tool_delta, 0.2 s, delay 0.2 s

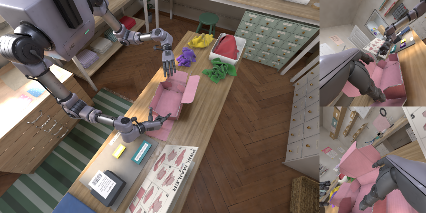R -13 754 392, 35 21 91, 93 6 -37, 71, tips 15 -12 123, 26 105 124, 5 44 75, -11 40 66, -27 38 59. L 31 717 667, 9 85 -53, 2 53 85, 96, tips 15 9 124, 26 -102 126, 5 -106 126, -16 -106 121, -39 -97 106. Base. Camera 1669, -2 87 50, 100 2 0

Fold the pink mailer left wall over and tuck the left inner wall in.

R483502530498500492500t500500500i500500500m500500500r500500500l500500501 L500500500500500500473t500482501i498512500m500516499r502516500l503514504 B500500500
